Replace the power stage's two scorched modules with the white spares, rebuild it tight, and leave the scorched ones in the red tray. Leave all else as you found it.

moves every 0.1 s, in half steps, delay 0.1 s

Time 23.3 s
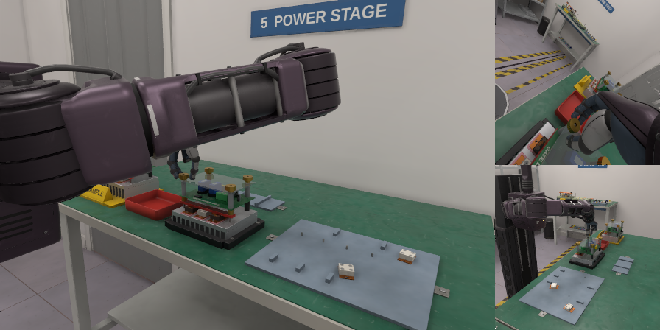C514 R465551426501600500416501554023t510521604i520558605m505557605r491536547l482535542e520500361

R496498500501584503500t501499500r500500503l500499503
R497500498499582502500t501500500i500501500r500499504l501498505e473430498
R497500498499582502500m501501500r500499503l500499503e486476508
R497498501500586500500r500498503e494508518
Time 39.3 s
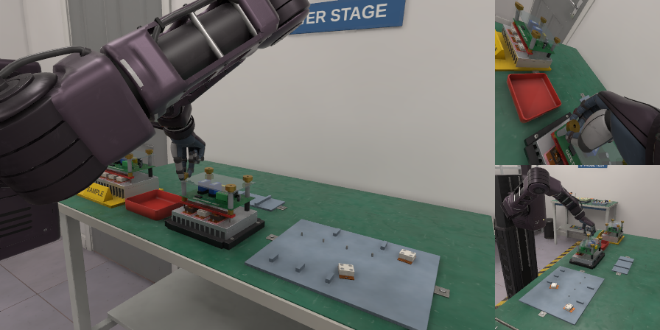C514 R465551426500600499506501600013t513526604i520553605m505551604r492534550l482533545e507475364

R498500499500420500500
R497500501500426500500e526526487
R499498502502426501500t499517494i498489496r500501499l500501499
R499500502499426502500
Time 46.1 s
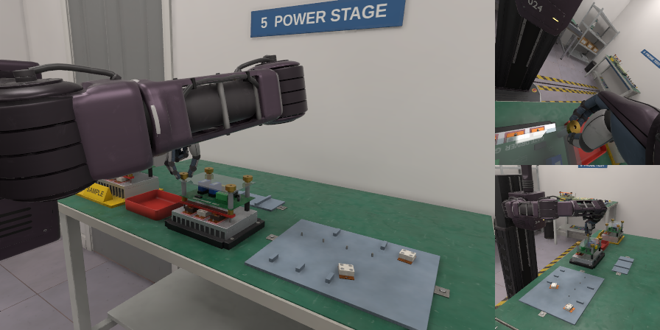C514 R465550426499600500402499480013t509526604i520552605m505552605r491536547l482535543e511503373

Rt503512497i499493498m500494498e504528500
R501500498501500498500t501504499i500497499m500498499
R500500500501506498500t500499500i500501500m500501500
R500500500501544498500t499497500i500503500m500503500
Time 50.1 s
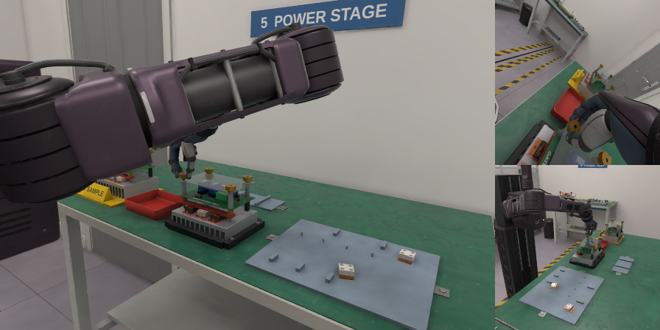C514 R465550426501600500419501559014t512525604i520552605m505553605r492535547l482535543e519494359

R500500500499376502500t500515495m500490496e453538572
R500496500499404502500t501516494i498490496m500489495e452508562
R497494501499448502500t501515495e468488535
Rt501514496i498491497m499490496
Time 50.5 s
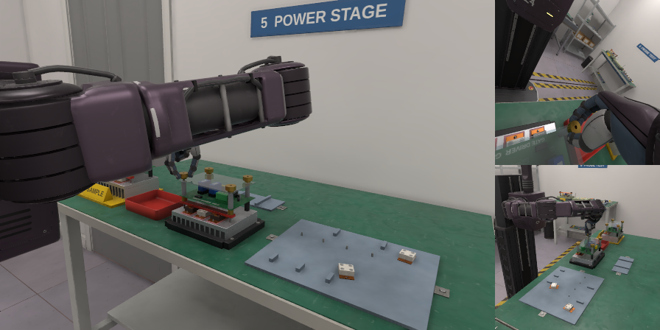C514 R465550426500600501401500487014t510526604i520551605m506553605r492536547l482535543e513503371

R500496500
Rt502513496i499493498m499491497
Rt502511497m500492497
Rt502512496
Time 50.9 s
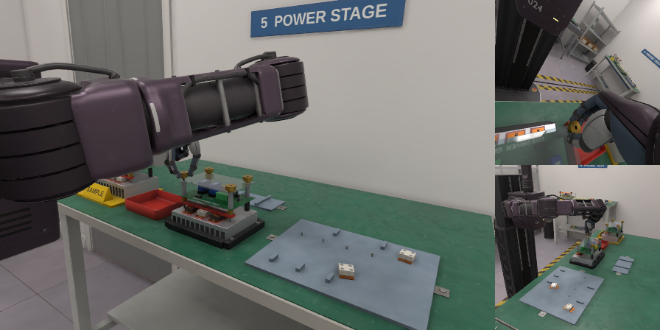C514 R465550426500600500402500480014t510525604i520551605m505553606r492536547l482535543e511502372

Rm500491496
hold
hold
R498482499t502513496i498492497
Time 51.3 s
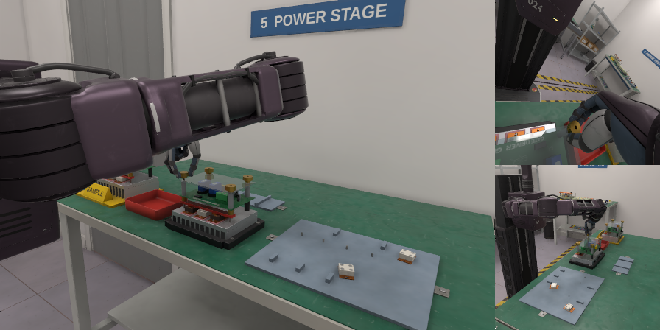C514 R465550426500600500402500480014t510525604i520551605m505553605r492536547l482535543e511502372

R498468499
R498464499
R500472500t502511497i499494498m500493497
R514484492500508500500t502509498i500495499m500494498
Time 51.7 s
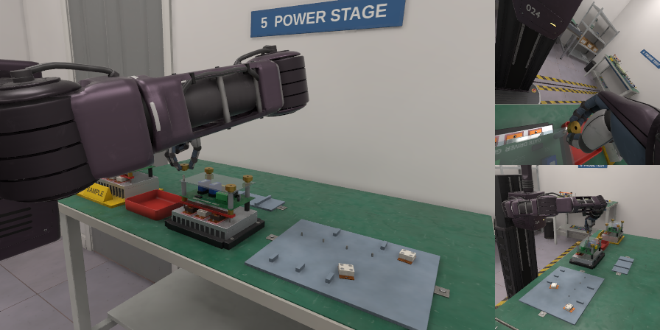C514 R465545426500600500402500480014t510525604i519550605m505552605r492536547l482535543e511500372

R534494483500516500500
R557498471500528500500t501509498e544490442
R574500462498536499500m499495498
R588498454498546499500
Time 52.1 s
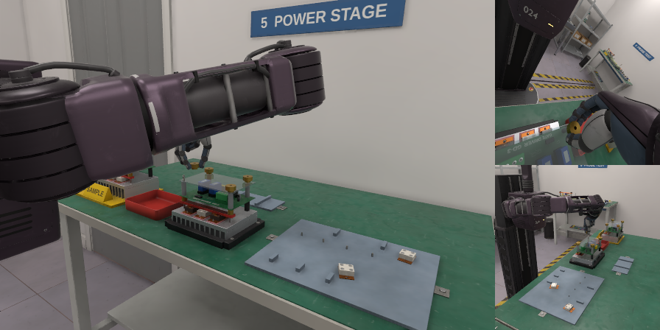C514 R473543422500600500400500493015t511524604i520550605m506552605r492536547l482535543e516498366

R594500451500554500500
R597500450500558500500t502511497m500494497e547496389
R599506450500562500500t502513497i498495498e538496388
R597516450498562499500t502513496
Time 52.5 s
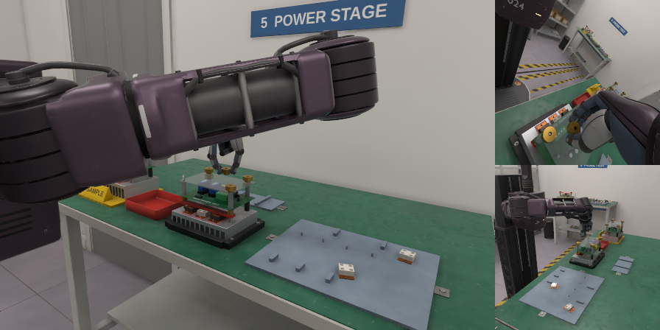C514 R492544413500600500404500529015t511524604i520550605m505552605r492536547l482535543e526498347

R593528453500562500500t502514496i499494498
R588544457500562500500m500493498
R583558458500562500500t501511497i499494498m500494498
R579566461499560497500t501509498i499495498m499495498e505522429
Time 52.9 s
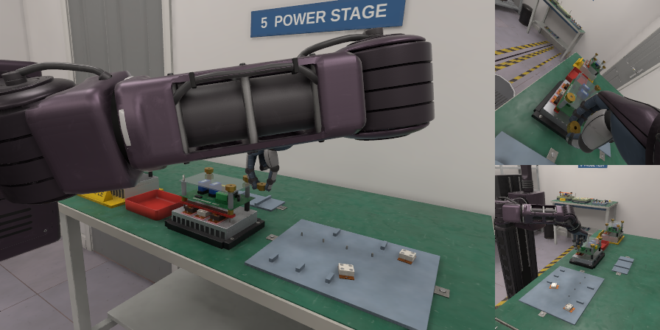C514 R511551404499600500425499567014t511524604i520550605m506552605r492536547l482535543e531501326

R576570461499558497500m499495498e501518436
R570568465499552497500
R563564468500548500500t502512497m500494498
R549558476500538500500t502514496i499494498m500493497
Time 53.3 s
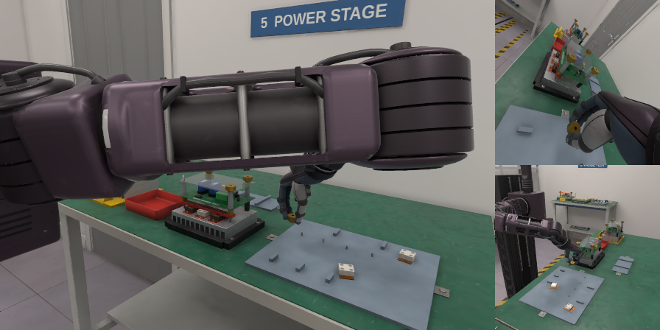C514 R526564396500600500455500590015t511524604i520550605m505552605r492536547l482535543e532505314

R536554482500530500500t502512496i499495498m500494497
R518546492501516498500t501510497m500495498
R506536497t501507498i499497499m500496498
R498522499t500503500i500499500m500499500
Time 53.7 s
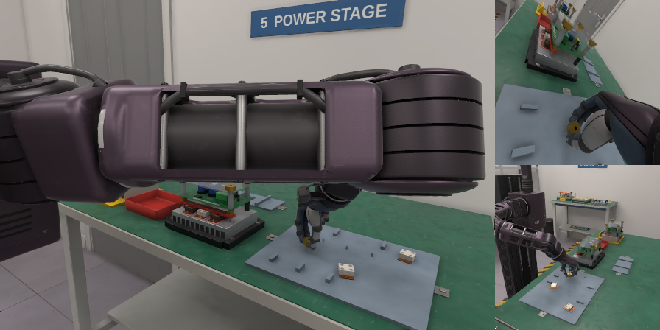C514 R532574393500600500472500596014t511524604i520550605m506552605r492536547l482535543e532509309

R497510501t500499500i500501500m500501500
Rt500497500i500503500m500503500
Rt500496500i500505500m500505500
Rt501495500i500508500m500507500r500500503l500500502
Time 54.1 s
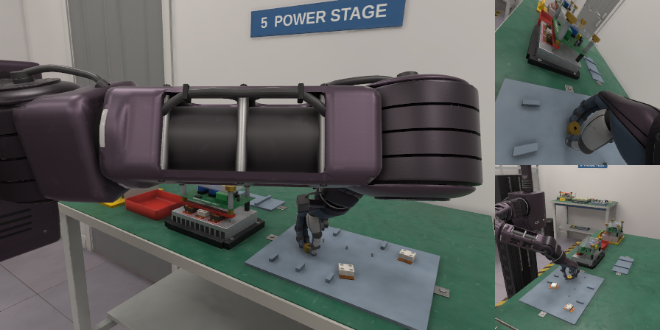C514 R532577393500600500472500596020t511521604i520552605m506554605r492536547l482535543e532510310

Rt501497500r500499503l500499503
Rt501499500r500498506l500498505
Rr500499503l500499503
Rr500500503l500500503
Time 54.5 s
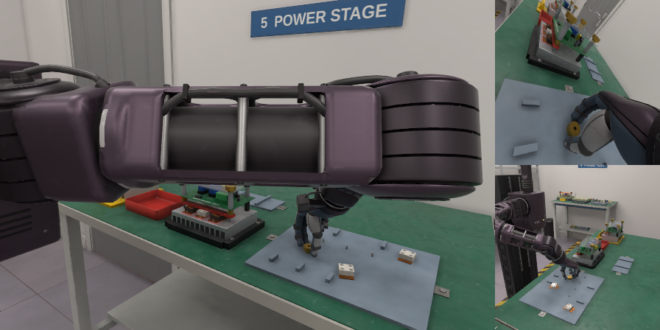C514 R532577393500600500472500596029t512518604i520559605m506560605r492535551l482533546e532510310

R496498500r500500502
hold
Rr500500502l501499502
hold
Rr500500501
hold
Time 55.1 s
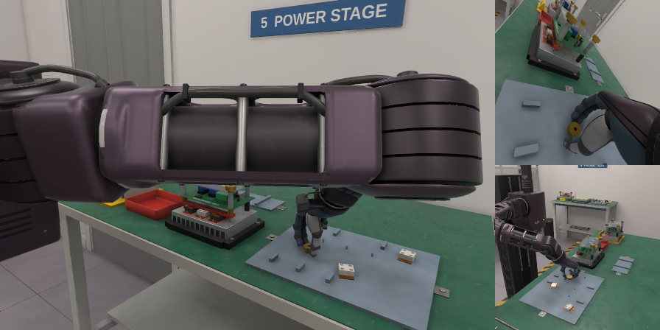C514 R532577393500600500472500596029t512518604i520560605m506561605r492534555l482532550e532510310

R497490501
R497472501500502500500
R489454507500508500500
R477442519500514500500e498468503
R460436532500522500500
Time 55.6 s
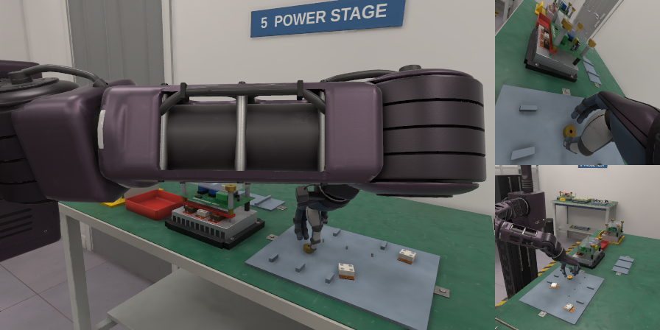C514 R532572394500600501474500596029t512518604i520560605m506561605r492534555l482532550e532509309

R447430546500530500500
R439428552500536500500
R435426555500540500500
R433428558500542500500
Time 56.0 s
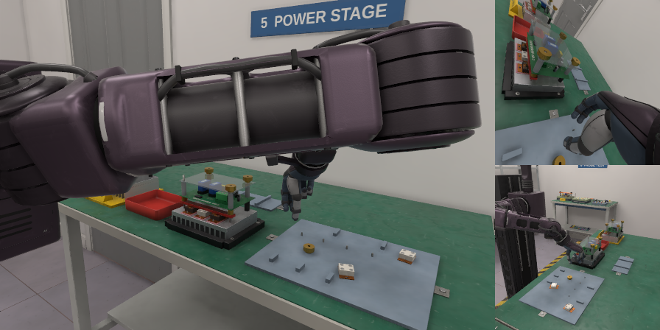C514 R523559401500600500491500600029t512518604i520560605m506561605r492534555l482532550e531500314

R430434559500544500500
R426446563500544500500
R421462567502544501500e469446600
R417478569501542503500e457452612
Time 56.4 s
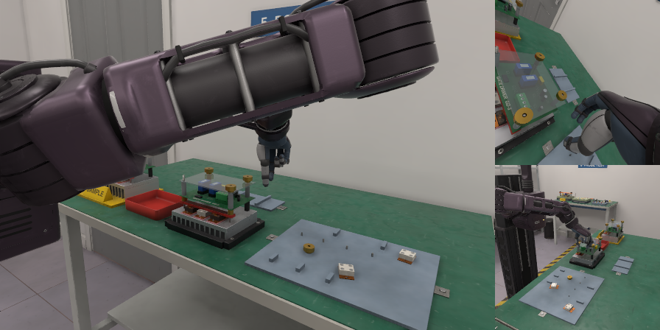C514 R510546413501600500520500598029t512518604i520560605m506561605r492534555l482532550e528489328

R415490573501542503500e449462618
R417496569500540500500e441474616
R421498567500538500500e436482608
R428500559500532500500e436486592
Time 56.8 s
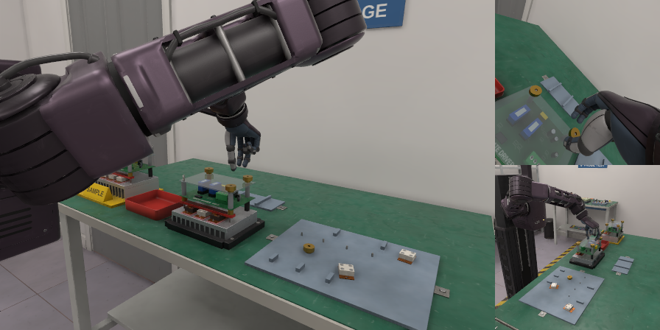C514 R494544427500600500546500589029t512518604i520560605m506561605r492534555l482532550e519481351

R437498551502526501500
R451500540503520499500e447492559
R461500530500514500500e451484543
R473500521500508500500e460482528
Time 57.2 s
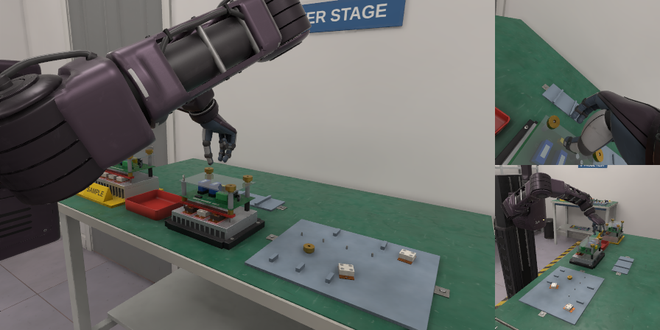C514 R482544437500600500562500578029t512518604i520560605m506561605r492534555l482532550e507479367

R485498510
hold
hold
hold
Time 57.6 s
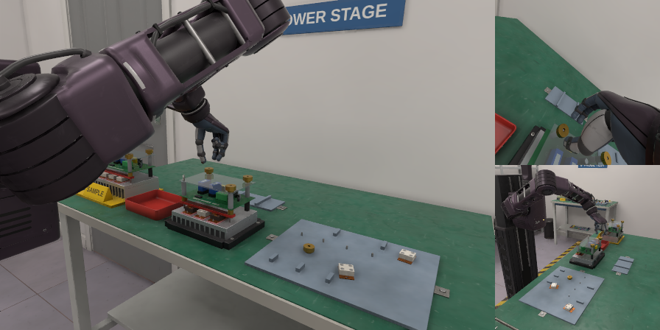C514 R478544440500600500565500576029t512518604i520560605m506561605r492534555l482532550e502477370

hold
R496516502
R494530503
R494536503
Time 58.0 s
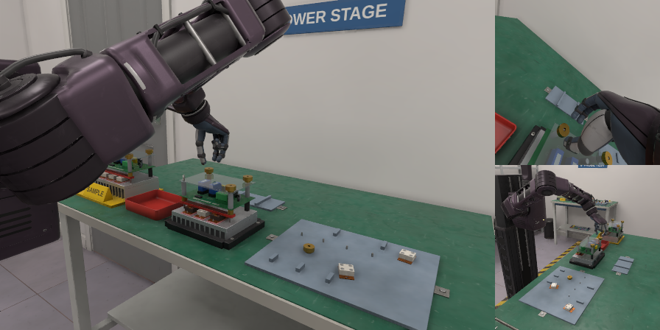C514 R478546440500600500565500576029t512518604i520560605m506561605r492534555l482532550e502477371

R496530502
R497518501
hold
hold
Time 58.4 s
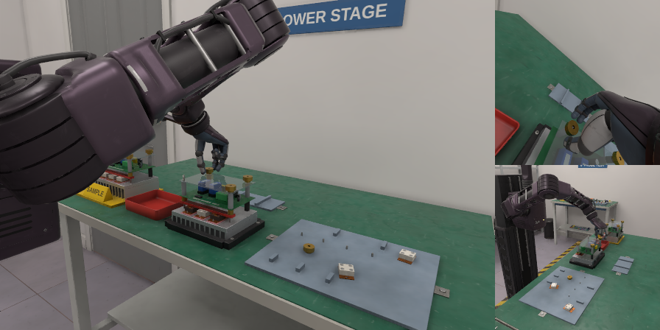C514 R478551441500600500565500576029t512518604i520560605m506561605r492534555l482532550e502481373

Rt501505500i500496500m500495500
hold
Rt500505500i500496500m500495500
Rt500504500i500496500m500495500
Rt500499500i500496500
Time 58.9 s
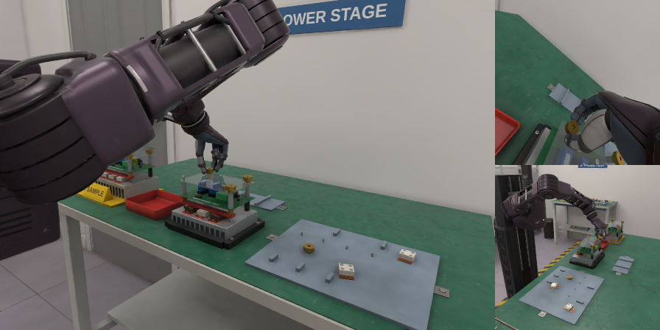C514 R478551441500600500565500576021t513522605i520556605m506556605r492534555l482532550e502481373

Rt500503499i499500500m499499499l500500499
Rt501510497i499498499m499498498r500500498
Rt502518494i499494498m499494497l500500498
R498500499500492500500t502520493i499492497m500493497r500500497l501500498
R499500502500454500500i499491497m500492497l501500498e528504477
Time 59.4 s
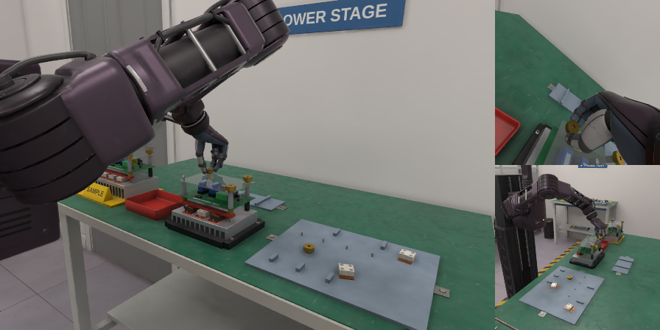C514 R478551441500600500565500576016t512524604i520554605m505552604r492534554l482532550e502481373

R499498502500414500500r500500498l501500498
R498498499500394500500r500500498l500500498e558518449
R498498499500392500500t502515495i499493498m500496498r500500498l500500498
R496498500500398500500t501511497i499494498m500497499r500500498l500500498
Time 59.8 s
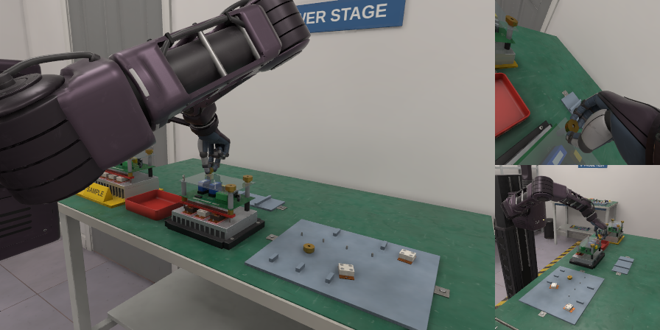C514 R478551441500600499533501594013t513526603i520553605m505550604r492534552l483532547e509483366

R496498500502406501500t500512497i498492498m500496499r499500498
R496498500503410499500r499500498l500501498
R497500498501408498500r500501498
R497500498501402498500t500511496
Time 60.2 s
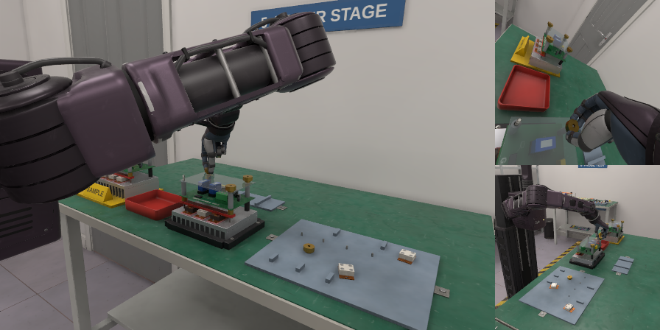C514 R478551441500600500468500595014t513526604i520554605m505551604r492534549l482533545e517492362

R497500498500394500500r500501499l500501499
R497500498500386500500t500513496i499491497m500494498r500501499
R495500497500400500500t500514495i499490497m500493497e454528559
R496500495500440500500t500516494i499489496m500492496r499501499l500501500
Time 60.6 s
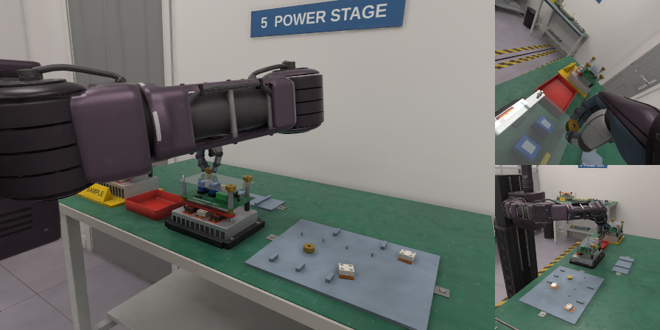C514 R478551441500600500411500546014t513527604i519554605m505552605r492535547l482534543e515507369

Rt501517494
Rm500493497
Ri499491497
R498498499500500500500
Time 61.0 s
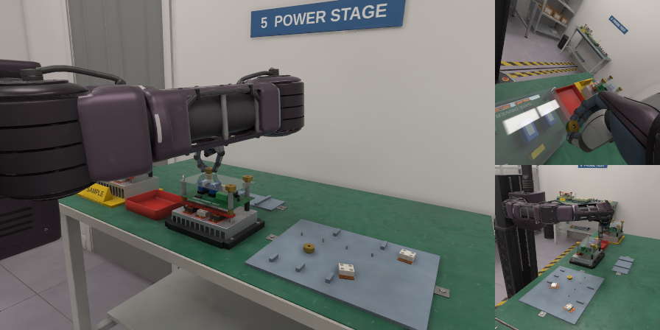C514 R478551441499600500402499521013t511526604i519553605m505551604r491536547l482535543e511508373

hold
hold
R498498496
R498498499500500500500
hold
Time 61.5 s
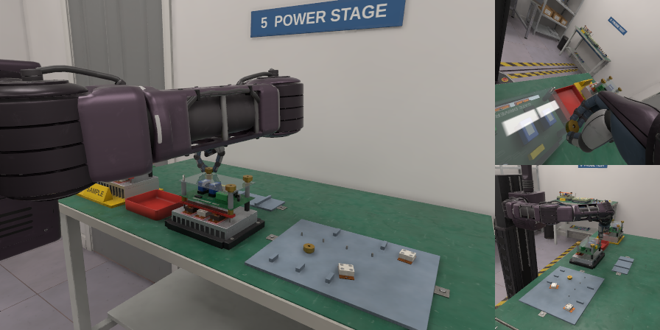C514 R478551441498600500402498521013t512526604i520553605m505551604r491536547l482535543e511508374

hold
hold
hold
R498498499500500500500
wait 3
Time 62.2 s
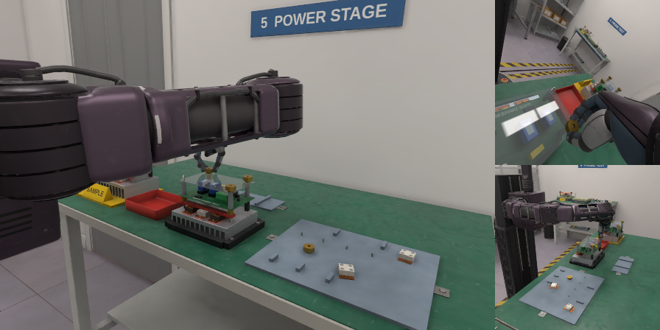C514 R478551441497600500402497521013t512526604i520553605m505551604r491536547l482535543e511508374

R498500496500498496500t502510497i499494498m500496498
R499500495501506494500t500502500i500499500m500499500
R499500495499544495500t500498500i500502500m500502500
R500500496499588497500t500497500i500504500m500504500e544466445
R500498496500612500500t500497500
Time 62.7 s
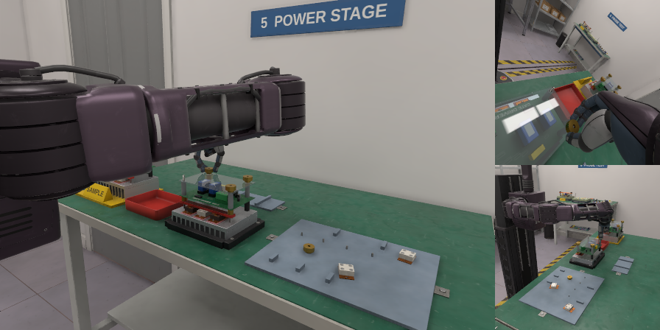C514 R478551441500600500403500524015t512525604i520554605m505552605r491536547l482535543e512507372

R498498496502612501500e516408449
R496498500502602501500
R496498500502590501500m500501500
R496498500502586501500t501499500r500499503l500499502
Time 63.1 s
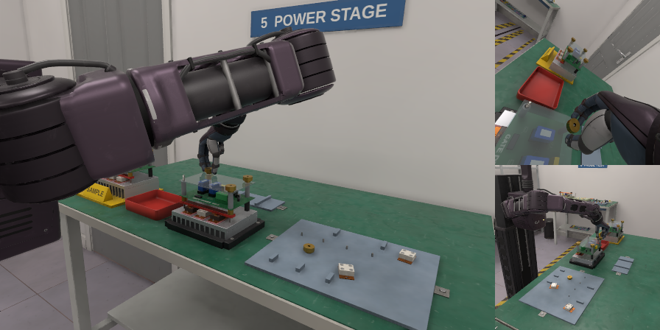C514 R478551441501600500442501581022t512522604i520558605m505556604r491536547l482535543e516492362

R497500498499588502500m500502500l501498503e460442513
R496498500500594500500t501499500r500499506l501498504e477486519
R499498502502602501500t500499500m500501500r500500504
R498498503503612499500r500500503
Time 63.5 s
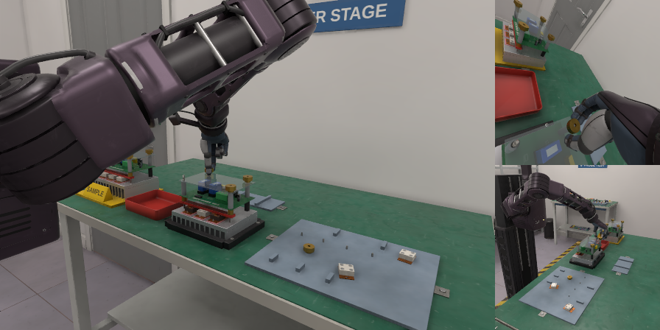C514 R478551440500600499505501600024t512521604i520558605m505557604r491535550l482533546e509480364

R496498502502620501500m500501501r500500502l500500501
R495498501500622500500l500500501e420494564
R498500499500624500500t500504500i500497500m500496500r500499502l500500503e398482563
R498500499498624499500m500495500e393492562
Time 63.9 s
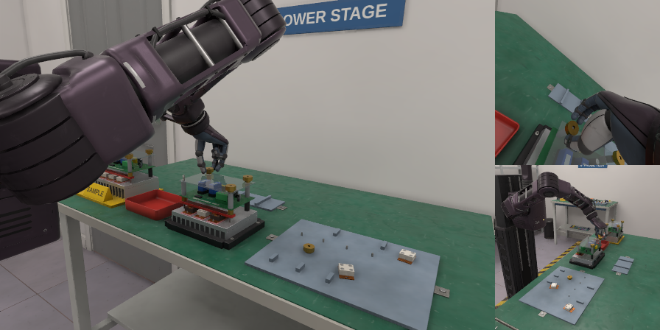C514 R478551441499600500573500568025t512521604i520558605m505559605r491534554l482533548e498479374

R496498500498612499500t500499500i500496500m500495500e395494552
R496500500500572500500i500496500m500496500
R497498501500518500500t501503499i500501500m500499499
R499500497500452500500t501511498i500498499m500497498r500500499l501500498e543498479
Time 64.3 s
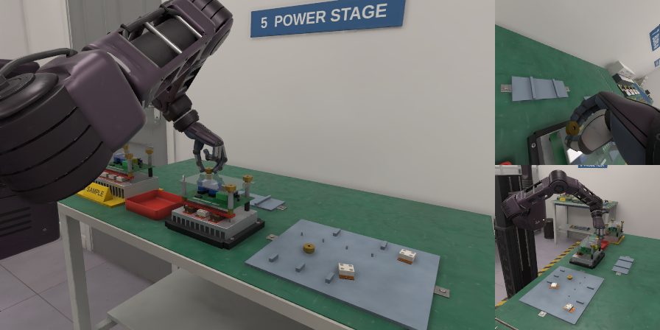C514 R478551441500600500600500504020t512521604i520553605m505553605r491533555l482533550e480477384

R499498497500404500500t502518495i499495498m500494497r500500497
R499498497500380500500t501515496m500495498
R498498499500376500500t500515496i499495499m500494498r500500498l501500498e611520438
R500498500500376500500t499517494i499494498m500493497r500500498
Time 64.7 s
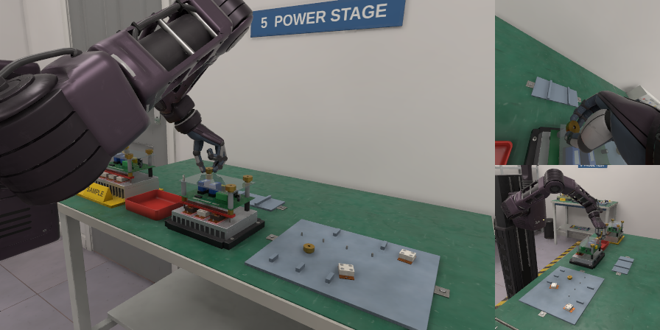C514 R478551441500600500586500551015t514525604i520552604m505552604r491533553l482533548e491476378

R500498500502378501500t499517494i499492498m500492497r500500498l501500498
R500498500500384500500r500500498l500500498
R498498499500392500500t498517494r500500498l500500498
R500500500500400500500r500500498l500500498
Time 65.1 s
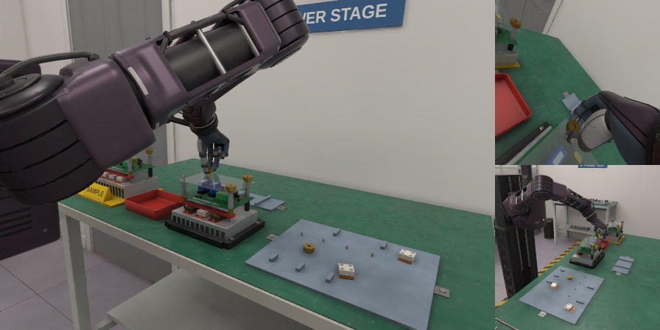C514 R478551441500600500531500595014t515526604i520553605m505552604r492533551l483533546e509482366

R500498500502406501500
R500498500502410501500
R500500500499406502500t498516494m500491496r500501499l500501499
R500500500499400502500
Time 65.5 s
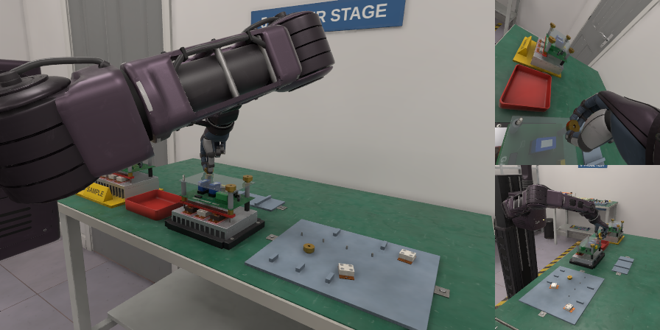C514 R478551441501600500466500594014t514527604i520553605m505552605r492533549l482533544e517492362

R498500499499392502500
R498500499500384500500t498515495r500501499e460558564
R498498499499406502500t499507498i499496499m500496498e453528560
R498498499499446502500t501499500i500501500m500499500r500499500
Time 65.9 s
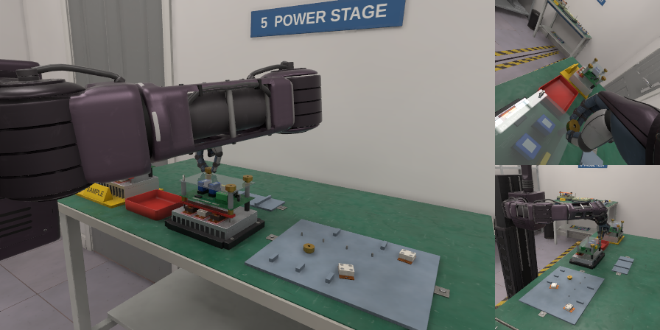C514 R478551441501600500410501543014t513527604i520553605m506553605r492534548l482534544e515506369

R499498497500510500500t501498500i500502500m500502500r500499501
R499500497501570498500t500496500i500504500m500503500e537470452
R499500497501604498500
R497498498502612501500t500498500e525420445
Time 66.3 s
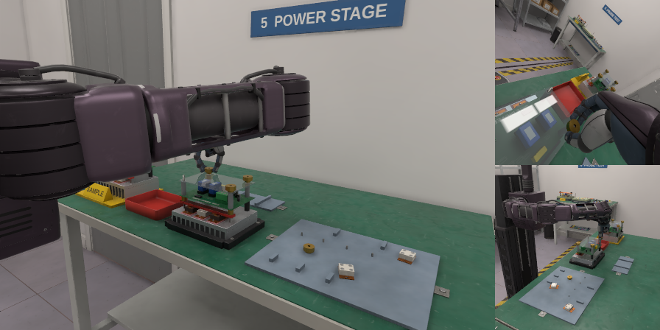C514 R478551441500600500405500531018t514525604i521556605m506555605r492534548l482534544e514506370

R496496500501606503500
R496496500501596503500e472390484
R496498500502586501500
R497500498500586500500t500499500m500501500r500500502l500499503e453424509
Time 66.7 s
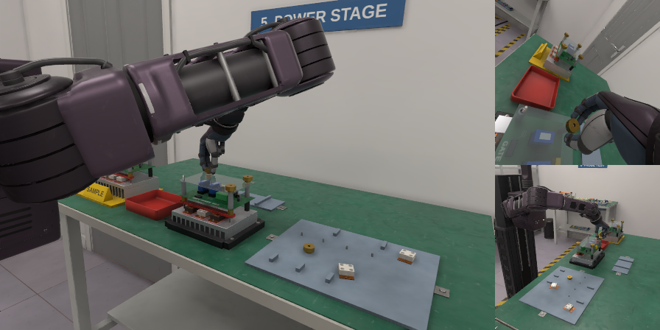C514 R478551441501600500456501590022t514522604i520558605m506557605r492534549l482534544e515488362

R497500498500590500500t499499500e474476517
R497498501502598501500t499498501m500502500r500501504e482504527
R498498503502608501500r500500503l500500503
R498498503502618501500r500499503
